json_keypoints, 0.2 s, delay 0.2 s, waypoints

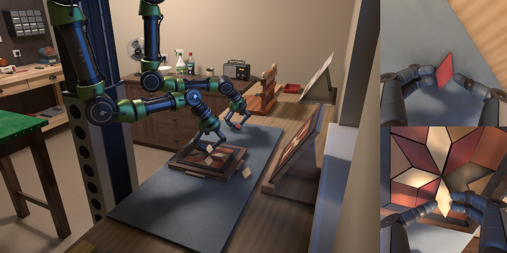R 362 114 39, 0 0 -100, -92 -39 0, 21, tips 0 -19 128, 12 20 131, -12 19 131. L 375 430 22, -1 0 -100, 71 70 -1, 31, tips 0 25 130, 12 -24 131, -12 -24 131. Base. Camera 785 -806 581, -45 80 -39, 88 47 -5
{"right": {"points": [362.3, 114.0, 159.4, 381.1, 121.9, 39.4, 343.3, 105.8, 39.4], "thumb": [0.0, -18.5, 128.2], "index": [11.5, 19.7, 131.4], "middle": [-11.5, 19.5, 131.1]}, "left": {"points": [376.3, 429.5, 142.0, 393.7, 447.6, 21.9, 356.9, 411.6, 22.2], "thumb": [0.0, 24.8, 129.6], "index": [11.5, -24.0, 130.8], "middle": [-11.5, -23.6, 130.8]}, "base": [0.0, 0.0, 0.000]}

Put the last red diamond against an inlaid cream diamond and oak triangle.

{"right": {"points": [362.2, 114.3, 156.3, 379.9, 121.8, 36.3, 344.4, 106.7, 36.3], "thumb": [0.0, -18.6, 127.7], "index": [11.5, 19.2, 130.9], "middle": [-11.5, 19.5, 130.6]}, "left": {"points": [375.9, 430.0, 137.7, 390.6, 444.3, 17.6, 361.2, 414.9, 17.7], "thumb": [0.0, 20.3, 129.6], "index": [11.5, -19.4, 130.8], "middle": [-11.5, -19.1, 130.8]}, "base": [0.0, 0.1, 0.000]}
